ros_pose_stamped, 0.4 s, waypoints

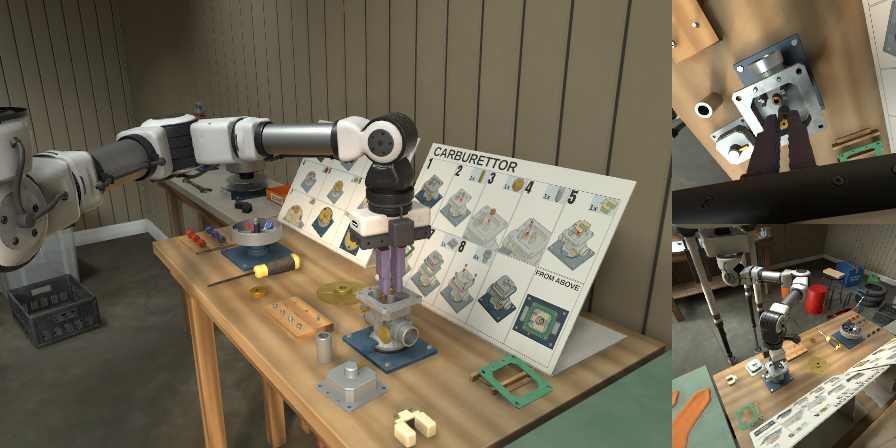R 742 -1 112, 1 0 -100, 100 -9 1, 10. Base. Camera 341 -644 462, 41 85 -32, 90 -44 -3
pose: {position: {x: 0.7417, y: -0.0009, z: 0.1120}, orientation: {x: 0.737, y: 0.676, z: 0.005, w: 0.003}}
gripper: {position: 0.0096}
base: {forward: 0.0000, left: 0.0000, turn_left: 0.000}

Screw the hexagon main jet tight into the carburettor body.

pose: {position: {x: 0.7407, y: -0.0019, z: 0.1122}, orientation: {x: 0.785, y: 0.619, z: 0.005, w: 0.003}}
gripper: {position: 0.0000}
base: {forward: -0.0002, left: 0.0003, turn_left: 0.000}
